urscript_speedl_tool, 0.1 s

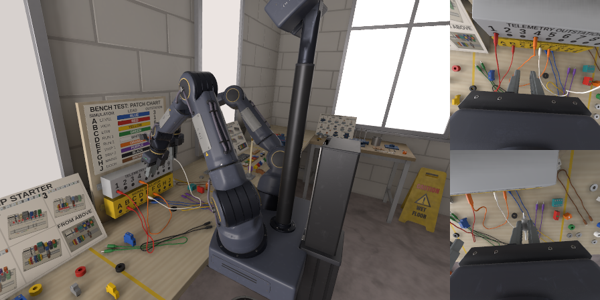R -256 412 1082, -7 100 4, 50 0 86, 11. L -316 423 899, -35 91 21, 51 0 86, 21. Base. Camera 679, 1 32 95, 100 -4 0

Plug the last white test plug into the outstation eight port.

speedl(in_tool([0.054, -0.006, 0.185, 0.00, 0.00, 0.00]), a=5) # right
rq_move(255) # right
speedl(in_tool([-0.092, -0.132, -0.056, 0.03, -0.34, 0.02]), a=5) # left
rq_move(207) # left
set_base([0.000, 0.000, 0.00])
